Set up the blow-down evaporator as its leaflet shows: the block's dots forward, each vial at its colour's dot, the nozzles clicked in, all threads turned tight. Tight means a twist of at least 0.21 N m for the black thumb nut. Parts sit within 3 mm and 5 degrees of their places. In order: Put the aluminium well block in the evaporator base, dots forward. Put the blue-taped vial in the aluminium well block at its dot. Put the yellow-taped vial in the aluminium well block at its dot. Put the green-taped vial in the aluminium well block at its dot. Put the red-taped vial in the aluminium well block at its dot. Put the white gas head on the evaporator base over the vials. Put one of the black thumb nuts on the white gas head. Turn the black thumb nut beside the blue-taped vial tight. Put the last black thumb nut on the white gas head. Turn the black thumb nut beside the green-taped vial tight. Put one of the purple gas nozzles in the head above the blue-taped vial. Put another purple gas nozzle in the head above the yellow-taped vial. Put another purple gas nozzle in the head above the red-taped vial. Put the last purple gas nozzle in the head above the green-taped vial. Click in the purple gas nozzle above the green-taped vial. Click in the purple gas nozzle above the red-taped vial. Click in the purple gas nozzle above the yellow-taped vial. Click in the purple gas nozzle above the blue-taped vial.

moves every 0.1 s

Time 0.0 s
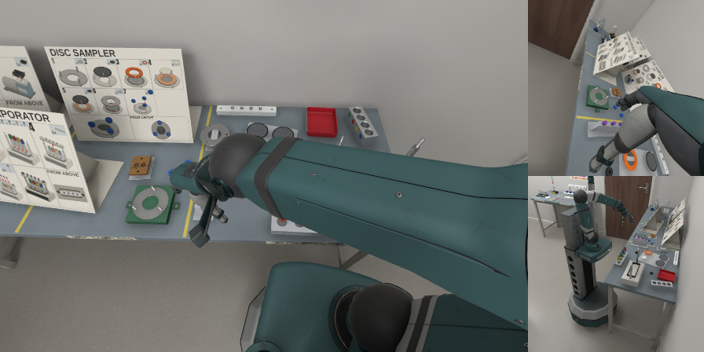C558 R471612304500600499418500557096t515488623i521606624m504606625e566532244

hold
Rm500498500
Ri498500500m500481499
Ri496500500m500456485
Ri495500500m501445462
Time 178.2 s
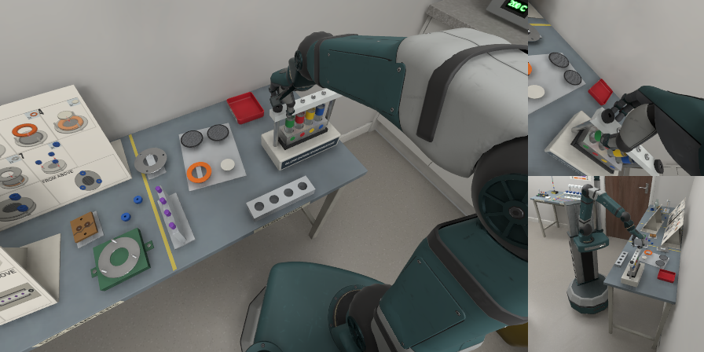C558 R517614376512599506458500591038t516522624i524578626m506572625e548532268

R493501531500500500500i499491499m500499500
R482501519500497500500i500496500
R480500497500495500500i500499500
R478498487501494500500i500501500m500501500
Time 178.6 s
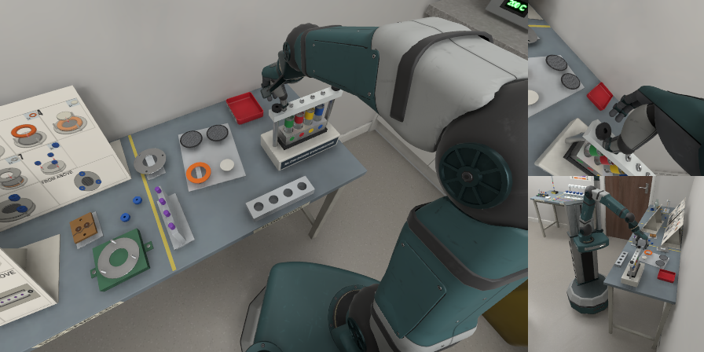C558 R510615381512599506453501588040t508516624i524571625m506571625e545534275

R477499488501495500500t507503500
R490499480t509508500
R509500470t506510499
R520499481500503500500t501504500
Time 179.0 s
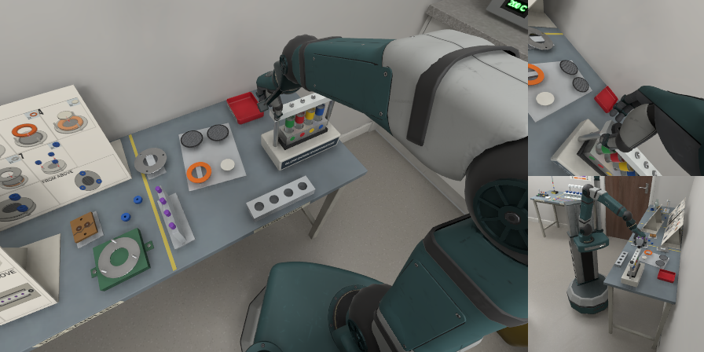C558 R509615372512599507450500587037t517522624i524572625m507576626e547532268

R521500503500505500500t499500500
R525502513499507500500
R526500512499506500500t499499500m499491498
R512500520t499499500m499493499
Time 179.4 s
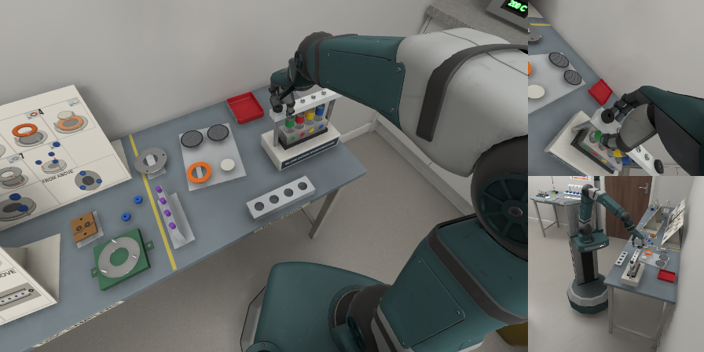C558 R517615377512599506457500590038t516522624i525577626m506572625e548532268

R494501530500500500500i498492499m500499500
R482501519500497500500i499496500
R479500498500495500500i500499500
R477498488501495500500
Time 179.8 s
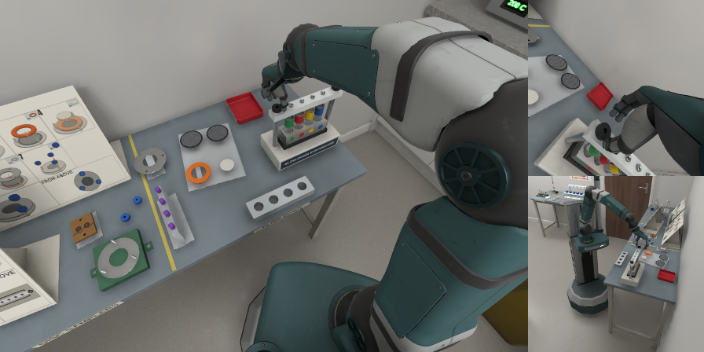C558 R510615381512599506453501588040t508516624i524571625m506572625e545534275

R477499487501495501500t507503500i500501500m500501500
R490499479t509509500
R509500470500500500500t507511499
R520499482500503500500t501504500
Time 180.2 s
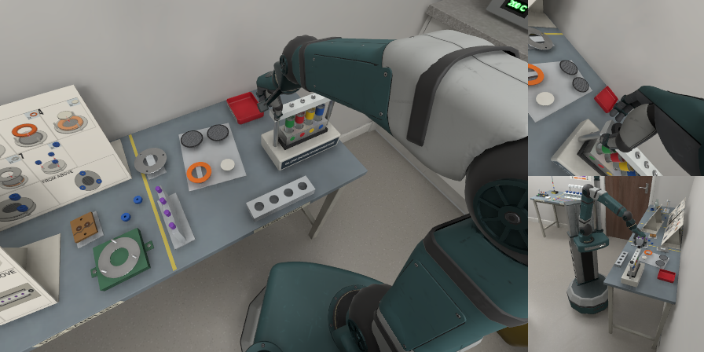C558 R509615372512599507451499587037t517523624i524572625m507576626e547532268

R521500503500505500500t499500500
R525502512499506500500m499493499
R526500511499506500500m499491499
R511500521t499499500m499493499
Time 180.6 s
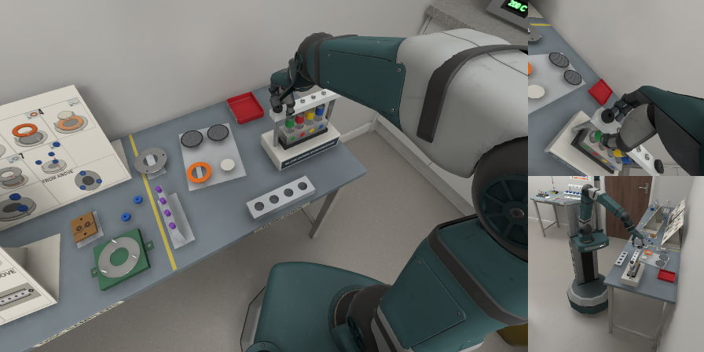C558 R517615376512599506457500590038t516522624i524578626m506572625e548532268

R495502533i499491499m500499500
R491506530i500496500
R497508516i500499500m500502500
R502505505i500501500
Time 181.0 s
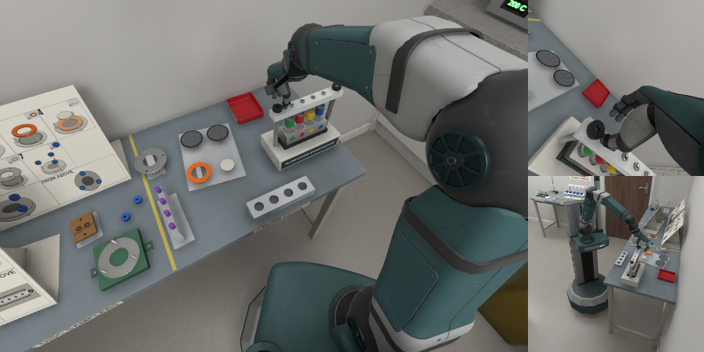C558 R514617386512599505458500591035t516521624i524571625m506572625e546535278

hold
hold
hold
R499498497500499500500
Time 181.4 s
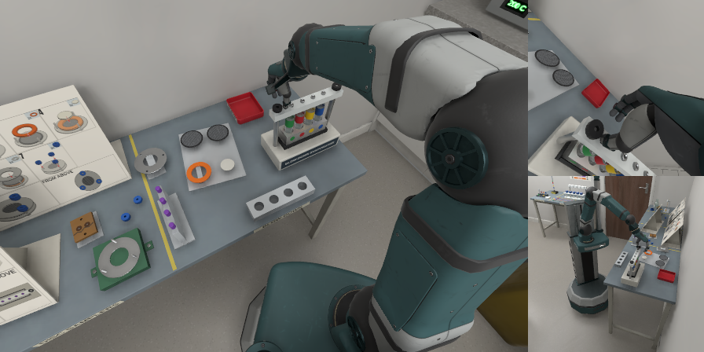C558 R515617386512599505458500591036t516521624i524572625m506572625e546535279

R497495492
R491495487501497500500
R484497484501496500500
R477500487500495500500
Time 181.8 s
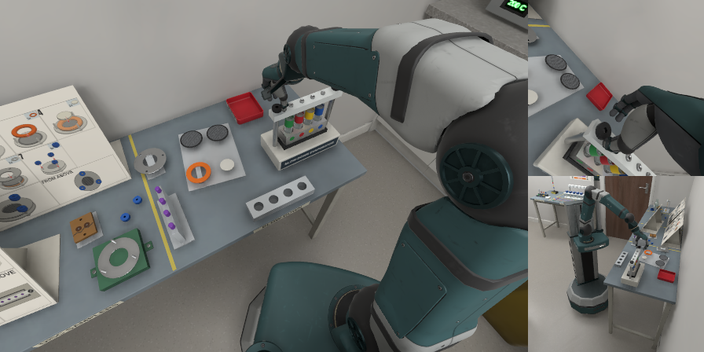C558 R510616381512599506453500588041t509517624i524572625m506572625e546534275

R476500488500495500500t506502500
R490499479t509508500
R509500471500500500500t507510500
R520499482500503500500t502504500
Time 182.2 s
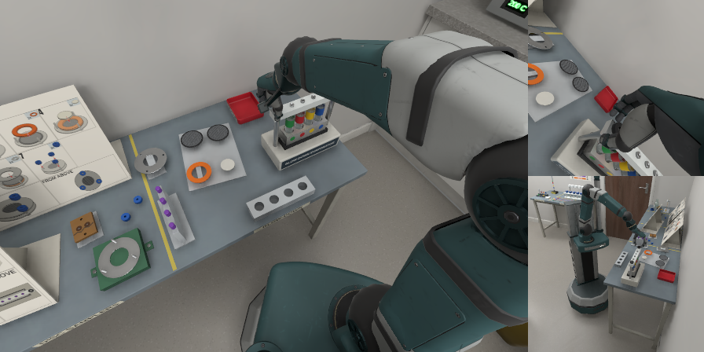C558 R509615372512599507451499587037t517522624i524572625m507576626e547532268

R521500502499505500500t499500500
R524502512499506500500t498499500m499492499
R525500512499506500500m499490498
R511500521m500492499
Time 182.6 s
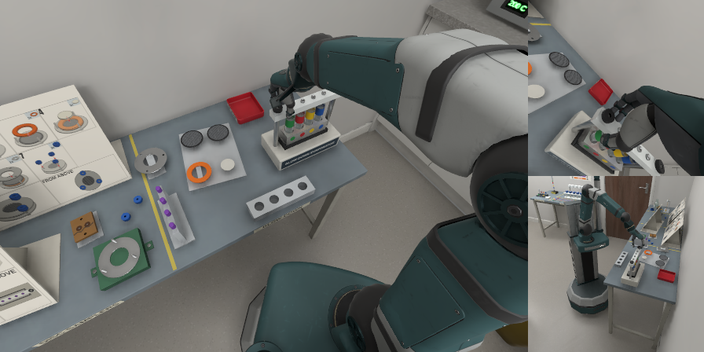C558 R517615377512599505457500590038t516522624i525577626m506571625e548532268

R493501531500500500500i498491500m500499500
R482501519500497500500i499496500m500502500
R480500497500495500500i500499500
R478499487501495500500i500501500
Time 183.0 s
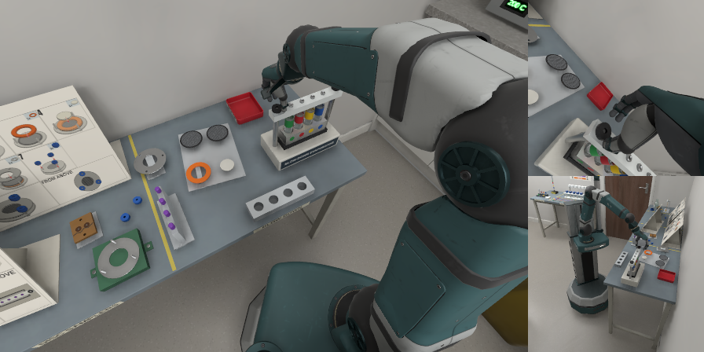C558 R510616381512599506453501588040t508516624i524571625m506572625e545534275

R476499488501495500500t507503500
R489499479t510509500
R509500470500500500500t507511499
R521499482500503500500t502504500
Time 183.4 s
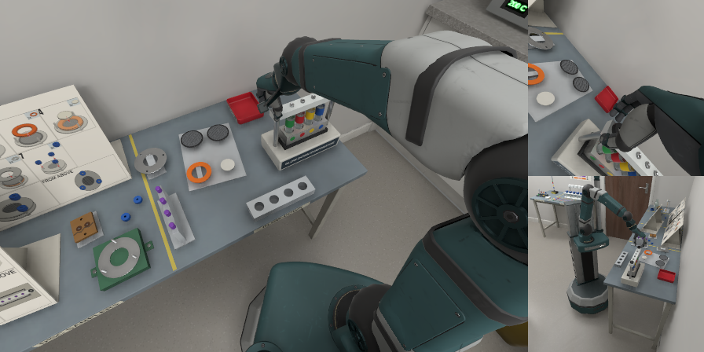C558 R509615372512599507451500587036t517523624i524572626m507576626e547532269

R522500503500505500500t499500500
R524502512499507500500t498498500m499493499
R525500511499506500500m499491499
R512500521i499495499m499493499
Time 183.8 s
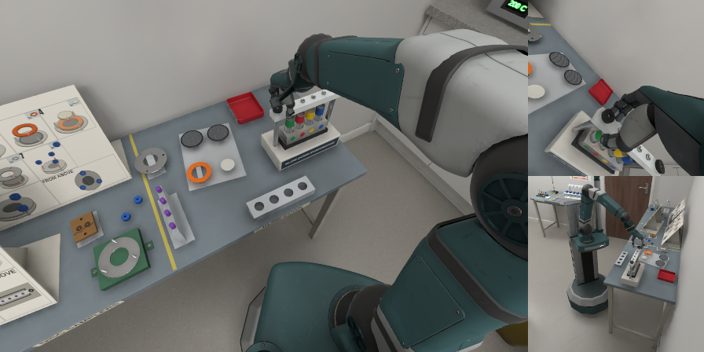C558 R517615377512599506457500590038t516521624i524578626m506572625e548532268

R494501531500500500500i499491499m500498500
R482501519500497500500i500496499m500501500
R479500497500495500500i500499500
R478499487501495500500i500501500m500502500
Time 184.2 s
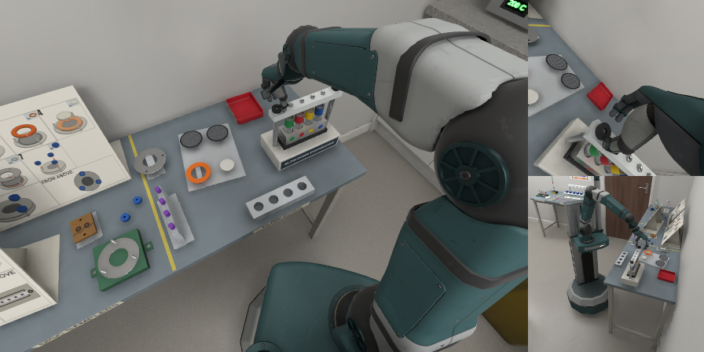C558 R510616381512599506453500588041t508516624i524571625m506572625e545534275

R477500488500495500500t507504500
R490500479t509509500
R508499470500500501500t506511499
R520498481500503501500t501504500
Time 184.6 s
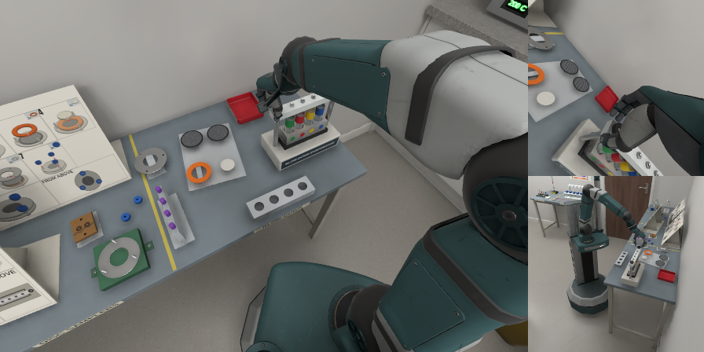C558 R509615372511599507451500587036t517523624i524572625m507576626e547532269

R522499503500505500500t499500500
R525502513499506500500t498498500m499493498
R526501512500506500500m499491498
R511500521t499499500m499493499
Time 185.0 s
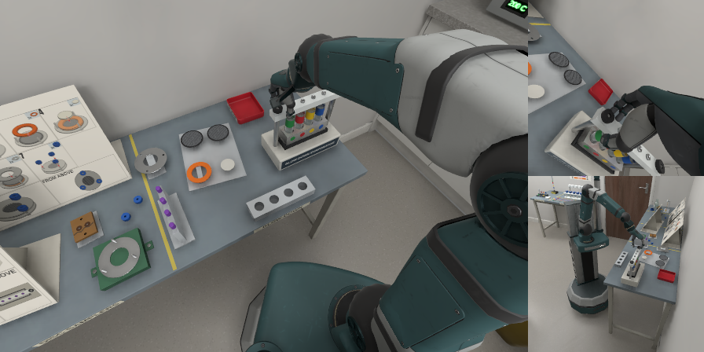C558 R517615377512599506458500591038t515522624i525577626m507572625e548532268

R493501531499500500500i498491499m500498500
R482502519500497500500i499496500m500501501
R480501497500495500500i500499500
R478498487501494500500i500501500
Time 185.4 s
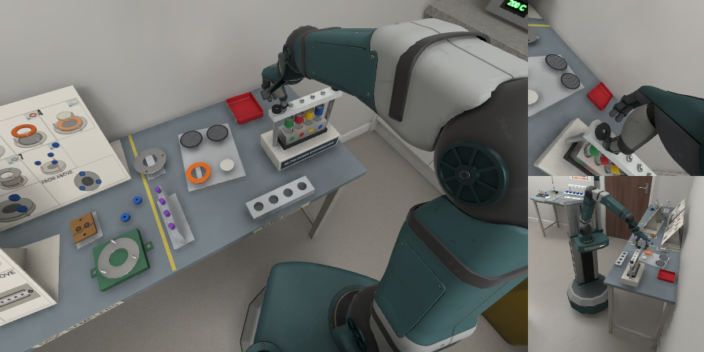C558 R510616381512599506453501588040t508517624i524571625m506572625e545534275

R476500489500495500500t508503500
R485500487t510509500
R501500485t508512500
R515499492500502500500t502505500
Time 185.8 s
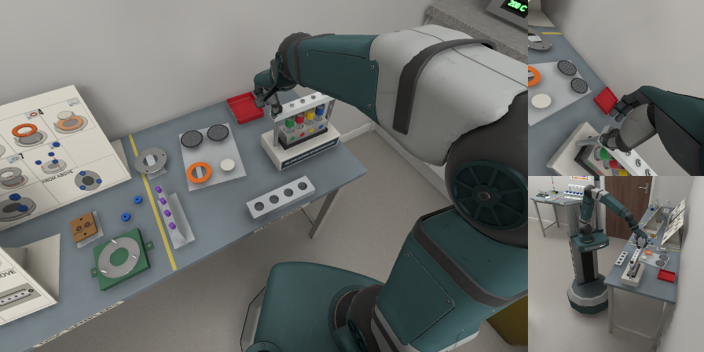C558 R507616376512599506451500587034t518523624i524572625m506572625e546533272

R519499503500504500500t499500500
R513501507500504500500t497498500
Rt498498500
R502500500
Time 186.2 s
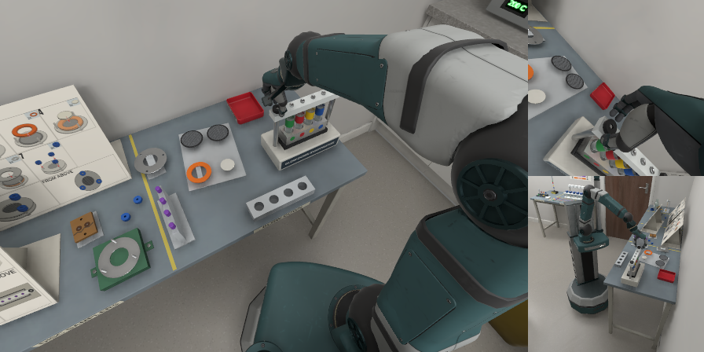C558 R511616378512599506454500589036t515522624i524572625m506572625e547533271

hold
hold
hold
R504500493
R509500488500501500500
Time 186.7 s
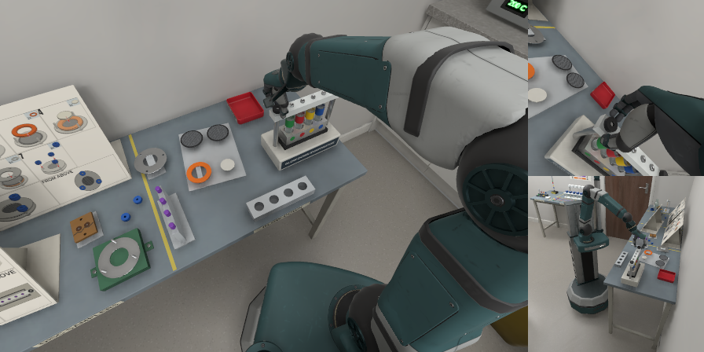C558 R513616376512599506454500589036t515521624i524572625m506572625e547533270

R517499493500503500500
R520500503500504500500
R508501519i499492499m500498499
R492500530499500500500i499491499
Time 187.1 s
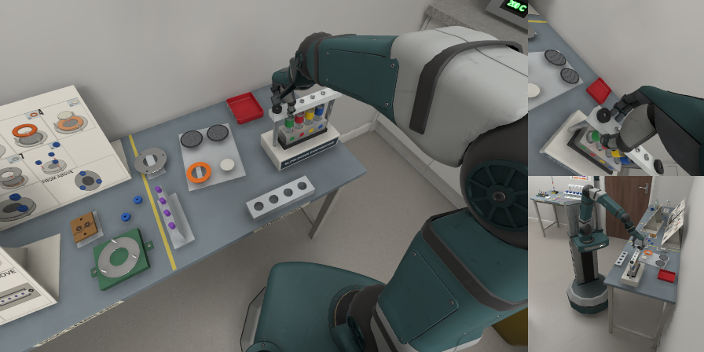C558 R516616380512599506458500591036t515521624i524573625m506572625e548533271

R481501518499497500500i500496500
R479500497500495500500i500500501
R478498487501494500500
R477499488501495500500t506503500i500501500
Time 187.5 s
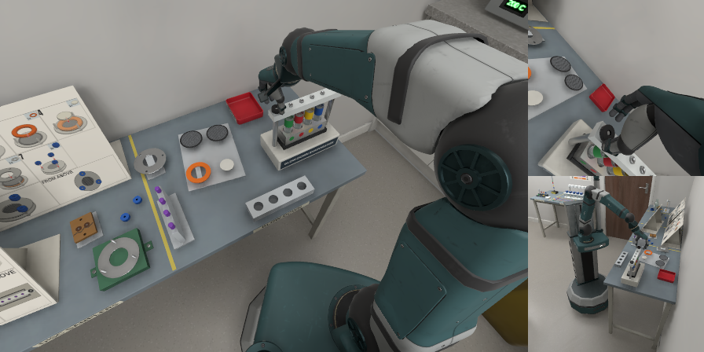C558 R508616380512599506451501587044t510513625i524572626m506572625e545534275

R490500479t508507500
R509500470t507510499
R520499481500503500500t502504500
R521499503499505500500t499500500
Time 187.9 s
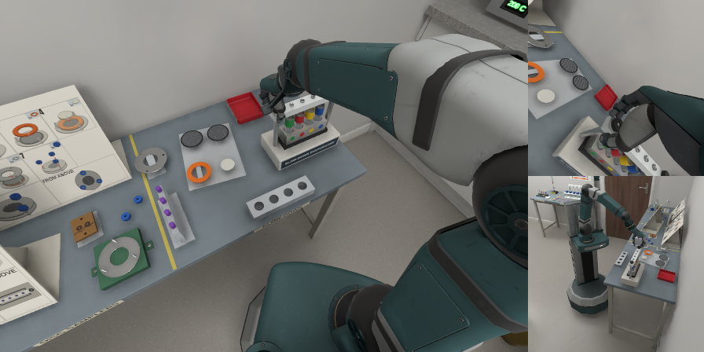C558 R511616373512599507452500588039t517523624i524572625m508580626e548532267

R525501512499507500500m499492499
R526501511500506500500m498490498
R513500521m499492498
R495501531499500500500i497491499m500499500
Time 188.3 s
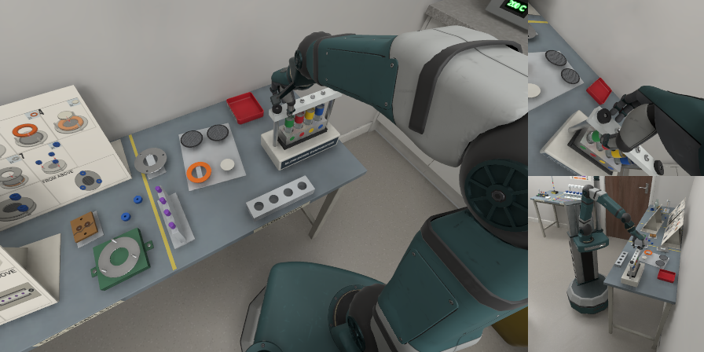C558 R516616380512599506457500590035t516521624i524573625m506570624e548533271

R482501519499498500500
R479500497500496500500i500499500m500502501
R478498487501494500500i501501500
R476499488501494500500m500501500
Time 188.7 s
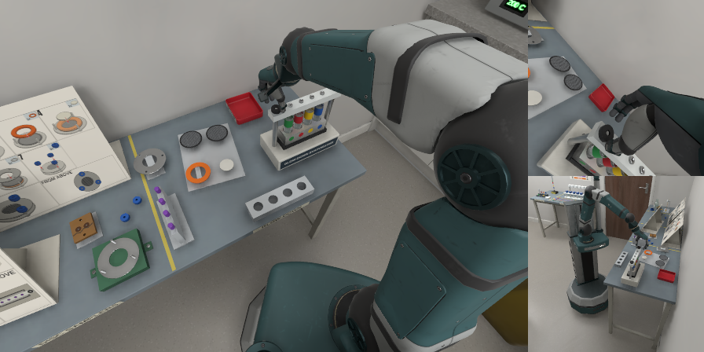C558 R508616380512599506451500587041t501516623i524572625m506572625e545534275

R484500486502491497500t514504501
R499500482505489493500t519511501
R514500492506489492500
R522500503506491491500t500502500
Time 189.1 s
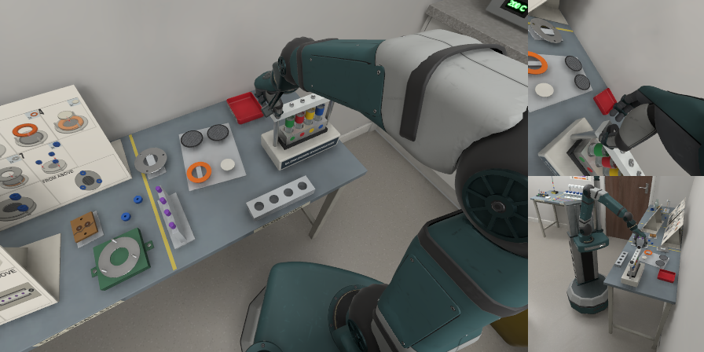C558 R509616376520597515439500579035t520523624i524572625m506572625e546533270

R515501506507490491500t496499500
R506501501507489492500
R501499499505493495500
hold
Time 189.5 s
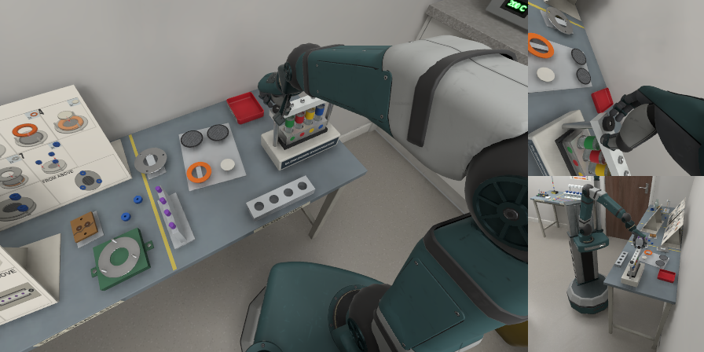C558 R512616378526593526430500571036t515522624i524572625m506572625e548532268

hold
Rt500505500i500495500m500495500
Ri500490500
Rt500505500i500495500m500495500
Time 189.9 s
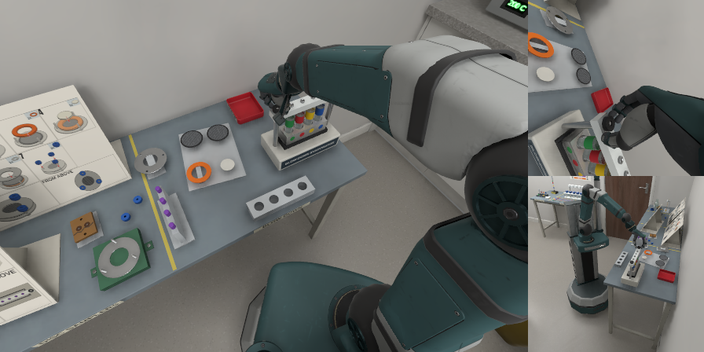C558 R512616378526593526430500571027t516526624i524568626m506568625e548532268

Rt500505500i499500500m500495500
Rt500504500i499501500m500495500
Rt499500500i500498500m500499500
Rt501510497i499492498m500496498
Rt502521493i499487497m499492496
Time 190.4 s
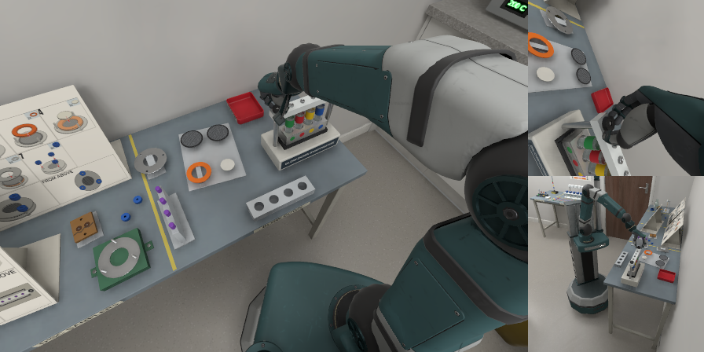C558 R512616378526593526430500571022t515529624i524568626m506564625e548532268

hold
Rt502521493i498486496m500493497
Rt503523491i498484495m500493497
Rt503526490i497483494m500493497
Rt504528489i497482494m500492497
Rt503521492i498486496m500494498
Rt502507498i500495499m500498499
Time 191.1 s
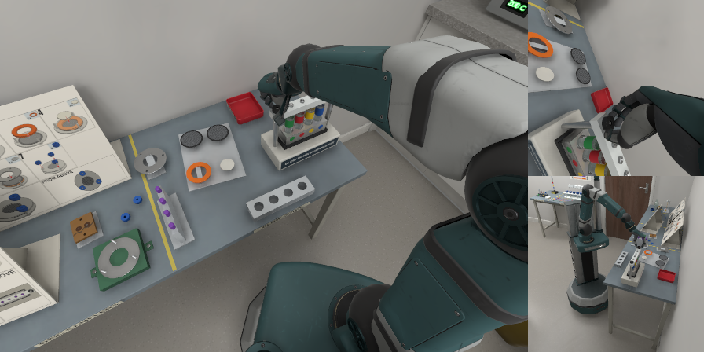C558 R512616378526593526430499572016t514532624i524567625m506559623e547532268

Rt501499500i501502500m500501500
Rt501497500i500504500m500504500
Rt500495500i500505500m500505500
Rt501492500i500506500m500511501
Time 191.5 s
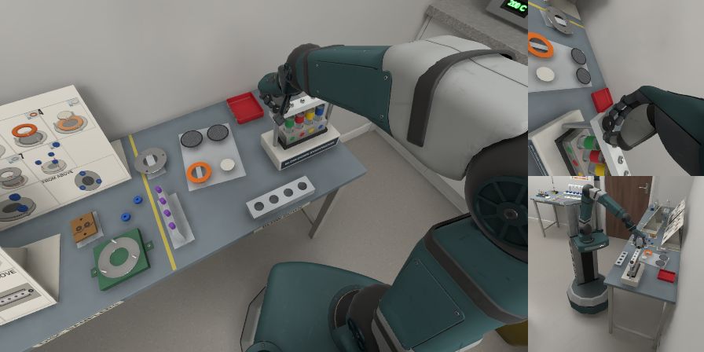C558 R512616378526593526430500571026t514527624i524571626m506564623e548532268

Ri500502500m500511502
Rm500507502
Rm500502501
R499500499500499500500
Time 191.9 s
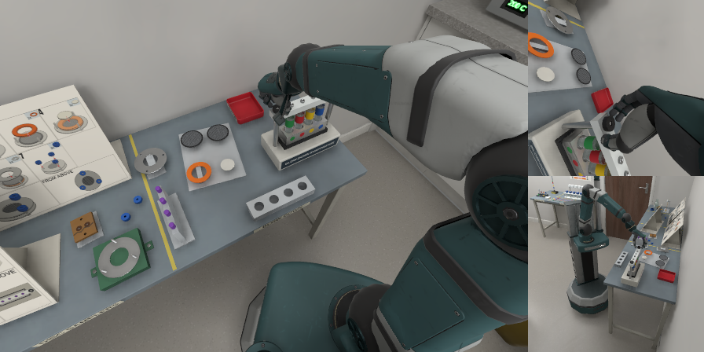C558 R512616378526593526430500571036t515521624i524573626m506573625e548532268

R498500498t500505501i500494500m500495500
Rt500510501m500490500
R500500499t500504500i500494500m500495500
Rt500506500i500494500m500495500
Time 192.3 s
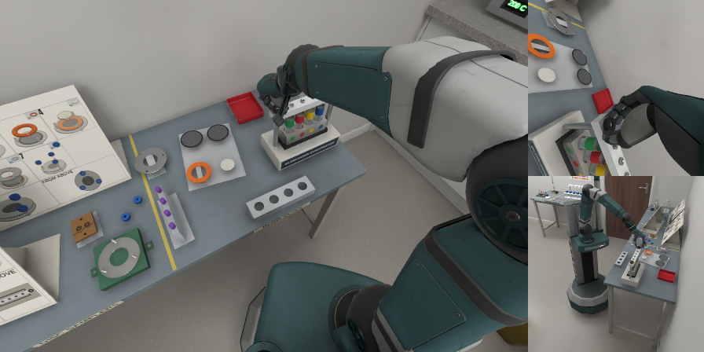C558 R512616377526593526430500571024t515528625i525568626m506565625e548532268

Rt501506498i499496499m500498499
Rt502518495i498490497m500493497
Rt503527489i497484494m500488494
Rt503528488i498482494m500488494
Rt503528489i498481494m499487495
hold
Rm499489496
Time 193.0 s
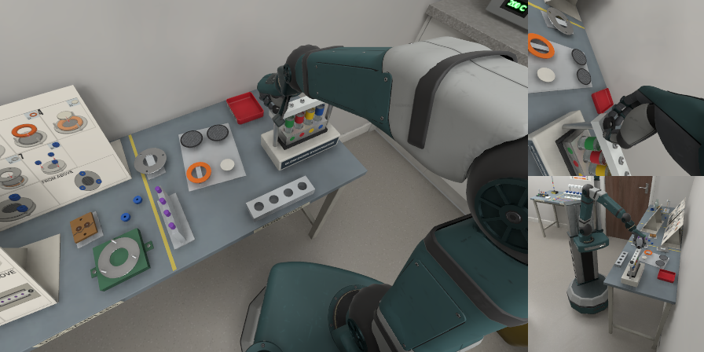C558 R512616377526593526430500571019t516531624i524568626m506562624e548532268

hold
hold
R500499500496505503500t502526490i497482494m500491496
R500499501493511507500
R500499501492514509500t502525490
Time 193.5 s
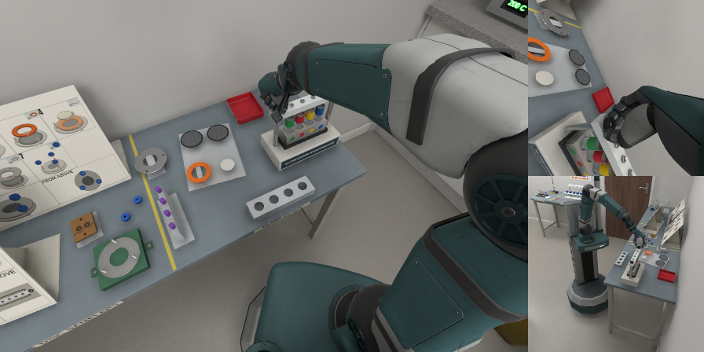C558 R512616377523595520435500576019t514531624i524567626m506563624e547532269

R501499501493514509500i498483495
R501499501494514509500i498485495
R501499501494514509500
R502499501495514509500
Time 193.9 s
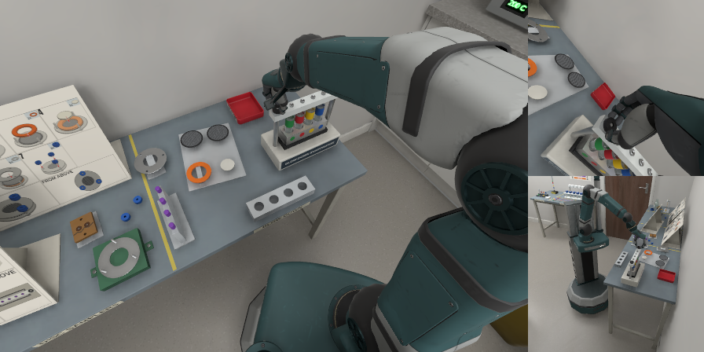C558 R512616377513599507452500588018t511531624i524565625m506564624e547533271

R502499501496514509500
R502499501496514509500t509525491i498487496
R502499501497515509500
R502499500497515510500t512525491i498488496
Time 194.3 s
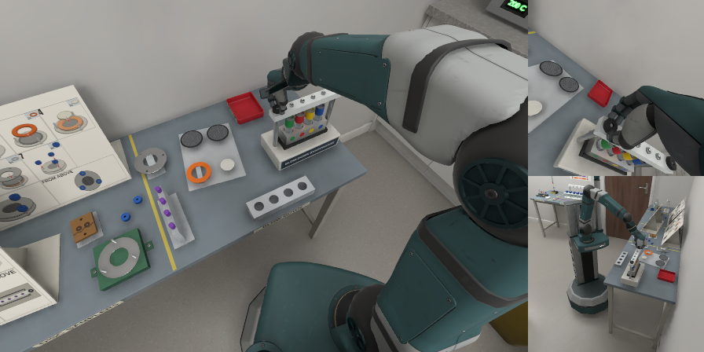C558 R512616377500600500471500596017t508532623i524564625m506564624e547533271

R502499500498514510500
R502499500498514510500t513522492i498489497m500490497
R502499500499514510500t514521493i498490497
R502500499499514510500t515521493
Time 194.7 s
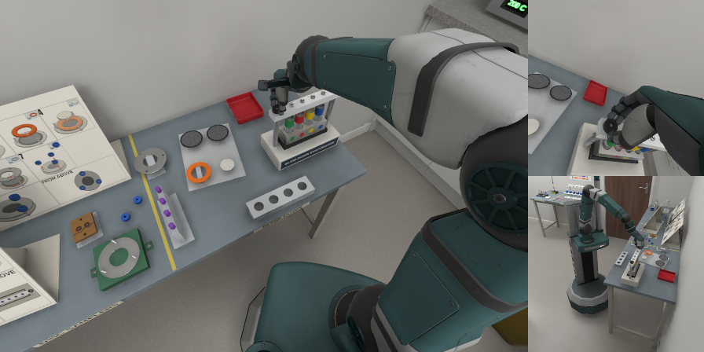C558 R512616377486599499491500600017t507532623i524564625m506564624e548533270

R502500499500514511500t516519494i498491497m500491497
R502500499501514511500t516517495i498491497
R501500499501513511500t517516495i498492497m500492497
R501500500500509507500t516514496m499492497
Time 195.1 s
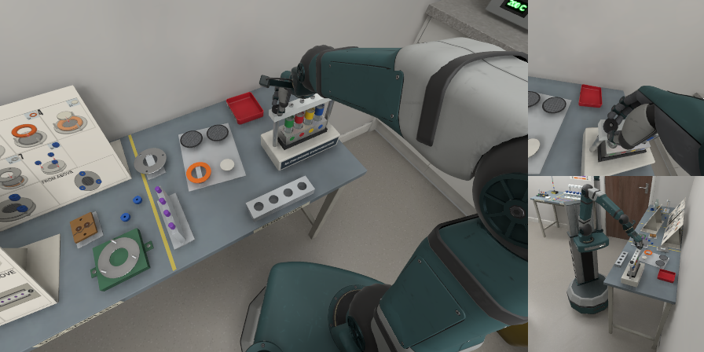C558 R512616377471596503511500599017t507533623i525565625m506564625e548532268

hold
Rt517517495i497489497m499491497
Rt519520493i497488496m500490496
Rt514516495i498490497m500492497
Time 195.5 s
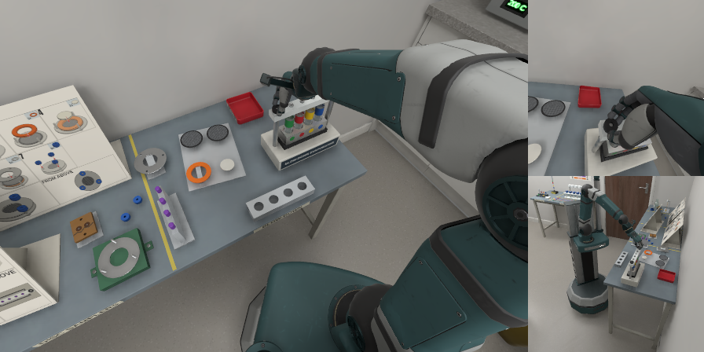C558 R512616377469595504514501599017t508533623i525565625m506564624e549532267

Rt505505499i499497499m500497499
Rt500499500i500501500m500501500
Rt500497500i500503500m500503500
Rt501495500i500505500m500505500
Rt506490501i499508499m500509500
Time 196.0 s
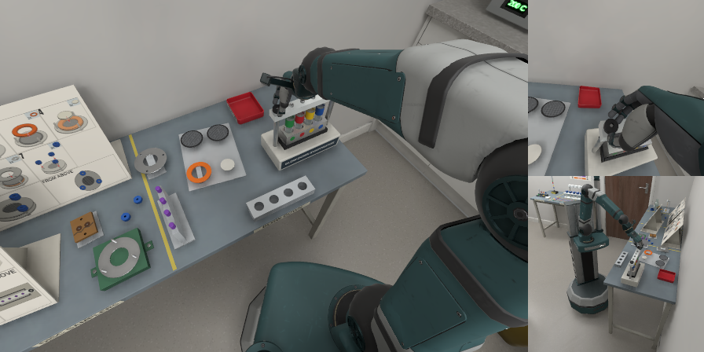C558 R512616377469595504514501599025t507528623i525569625m506568625e549532267

Rt509489502i499505500m500507501
Rt507494501m501503500
Rm501499500
R499500500501497498500t501501500i500499500
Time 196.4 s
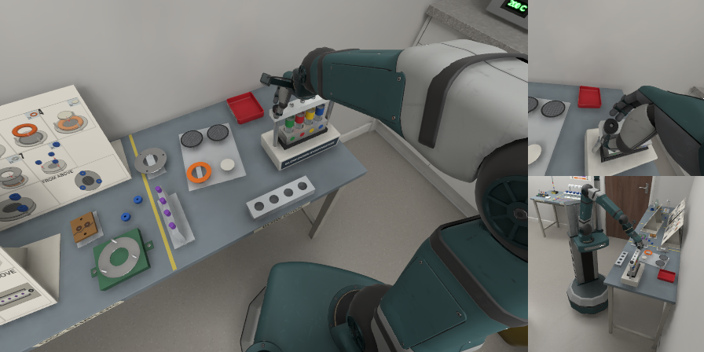C558 R512616377469595504514500599037t515521624i524573625m507573625e549532267

R499500500501494495500
R498499500501490492500
R498499500502487490500
R498500500502485489500
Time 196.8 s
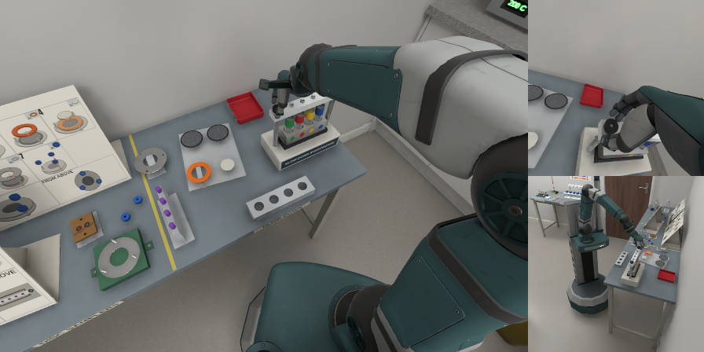C558 R512616377480598502498497600036t515521624i524572625m507572625e549532268

R498500500502485489500
R497500500502485489500
R497500500502485489500
R498500499502485489500
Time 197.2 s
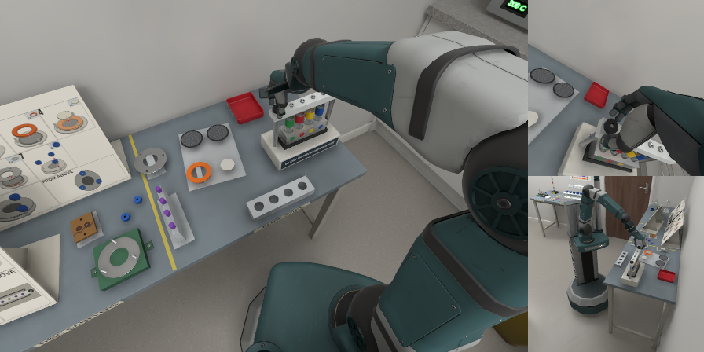C558 R512616377496600503475496597036t515521624i524572625m507572625e548532270

R498500499502485489500
R497500499502485489500
R497500500502485490500
R498500500501488492500
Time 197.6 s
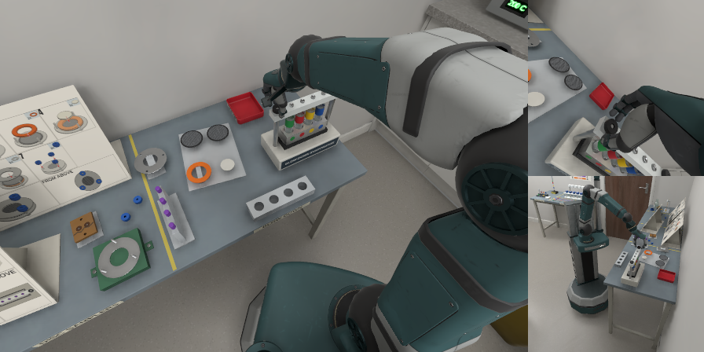C558 R511616377511599507455499589036t515521624i524572625m507572625e547533270

R499500499501492494500
hold
hold
R500499500500500500500
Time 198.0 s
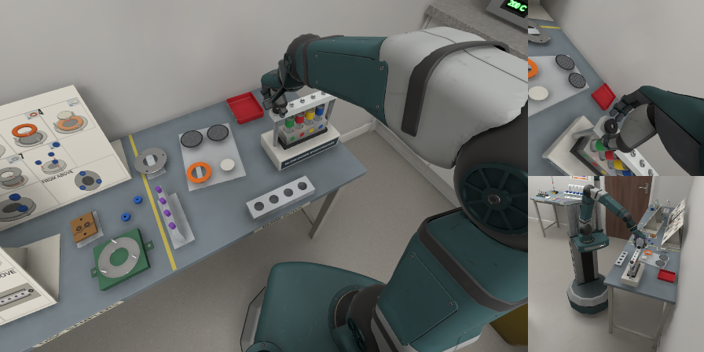C558 R511616377514599508450500587036t515521624i524572625m507572625e547533271

Rt500511500i500489500m500490501
R500500500t501509498i499496499m500497499
Rt500503500i500496500m500497500
Rt500501500i500498500m500498500
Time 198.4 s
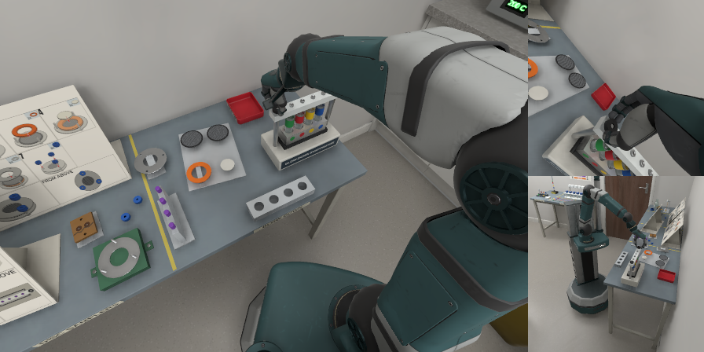C558 R511616377514599508450500587025t515527624i524566625m507568625e547533271

Rt502515496i499491498m499490498
Rt503529489i498484495m499484494
Rt504535484i497482493m499482491
Rt504534485i497484494
Rt504534485i497483494m499482492
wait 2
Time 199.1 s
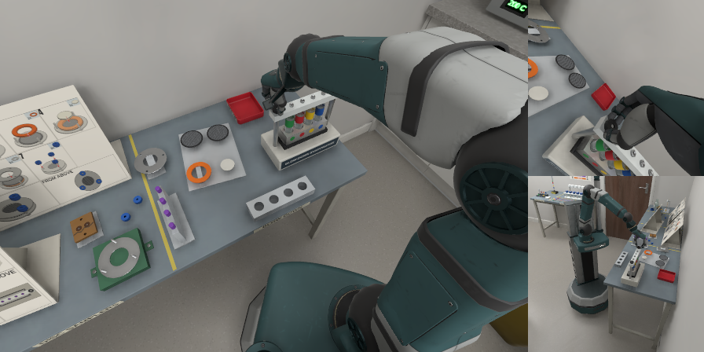C558 R511616377514599508450500587018t515530624i524562625m506564625e547533271

Rt504532486i498485494m500484493
Rt503525491i498488496m500487495
R501499500499503502500t503522492i498490497m500488496
R501499501498507504500
R502500501497510506500t502521493m500488495
